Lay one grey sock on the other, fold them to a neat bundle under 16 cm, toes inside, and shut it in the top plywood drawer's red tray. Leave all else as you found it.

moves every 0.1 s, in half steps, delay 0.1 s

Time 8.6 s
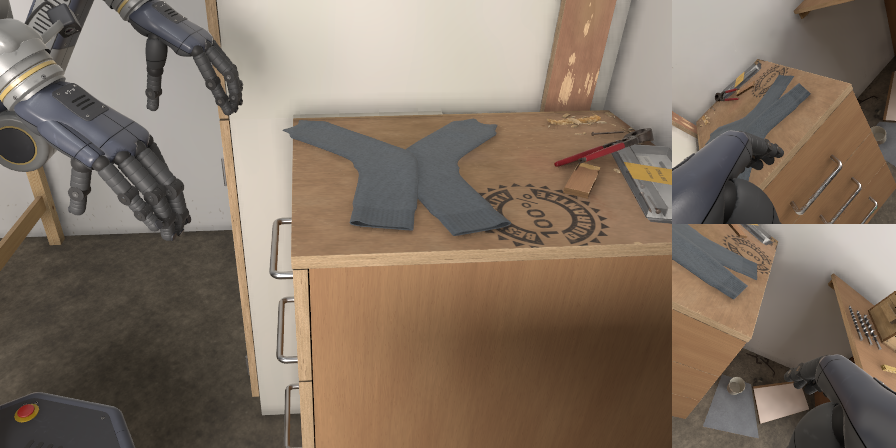C532 R446576375500600500597500476096t515488623i521606624m504606625r487607622l472604602e366579374 L449571440504600498403504524096t515512623i521394624m504394625r487393622l472396602e383585450

L489508493e491502494
L491506495501498502500e493502496
L492504498e497500497
L494502498502500501500e497500497
hold
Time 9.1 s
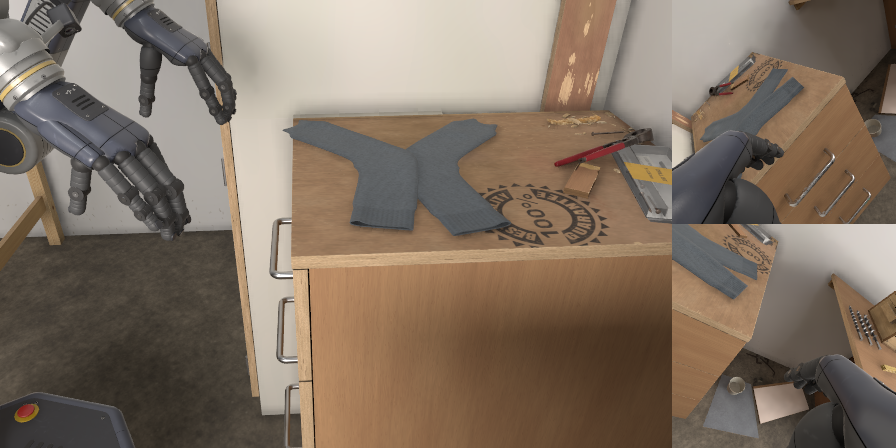C532 R446576375500600500597500476096t515488623i521606624m504606625r487607622l472604602e366579374 L447573439500600499403500523096t515512623i521394624m504394625r487393622l472396602e380585448

hold
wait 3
L497498497
hold
L496498499
hold
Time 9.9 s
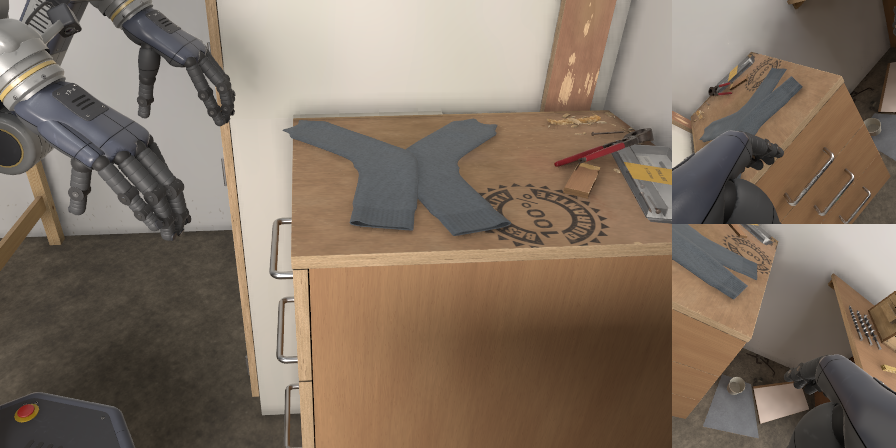C532 R446576375500600500597500476096t515488623i521606624m504606625r487607622l472604602e366579374 L446573438500600500403500523096t515512623i521394624m504394625r487393622l472396602e380585448

hold
B502500501
B509502508
B521506520
B533510531
L508504502499500502500 B543513540
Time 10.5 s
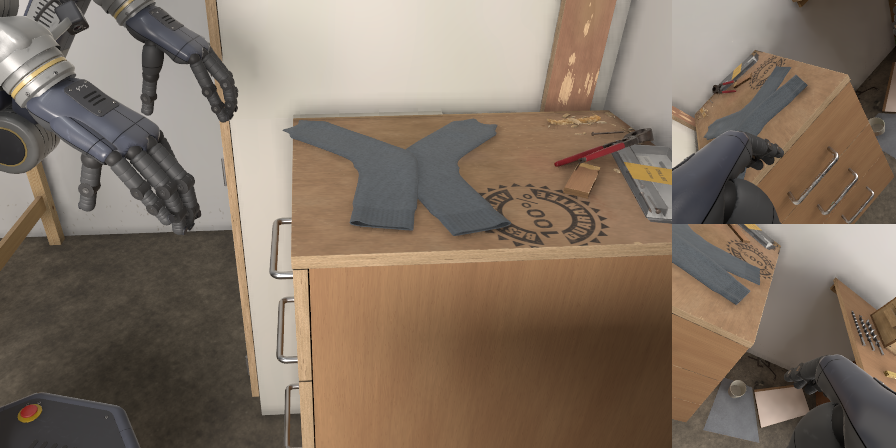C532 R450575377500600500598500479096t515488623i521606624m504606625r487607622l472604602e372579375 L449572441501600500402501521096t515512623i521394624m504394625r487393622l472396602e383585449

L508504503 B549515545
B551516548
B550516547
B546514543
B538511536
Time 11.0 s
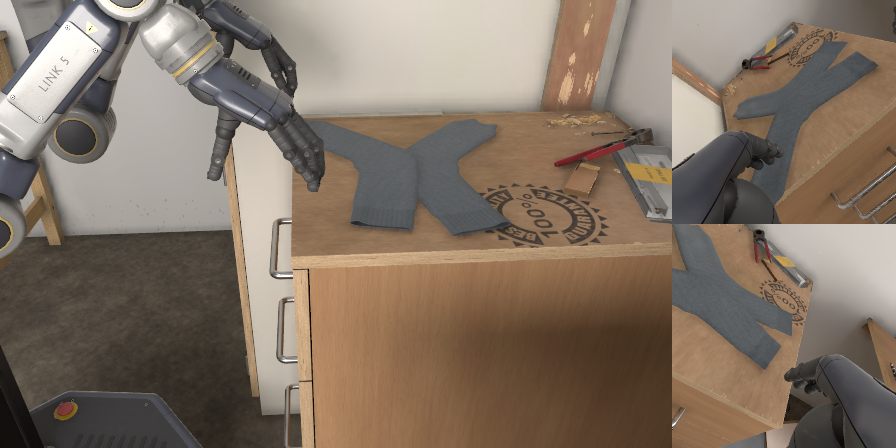C532 R482576400499600500600500496096t515488623i521606624m504606625r487607622l472604602e404579383 L470573462500600500400500503096t515512623i521394624m504394625r487393622l472396602e403585458

B527508526
B515504515
hold
hold
hold
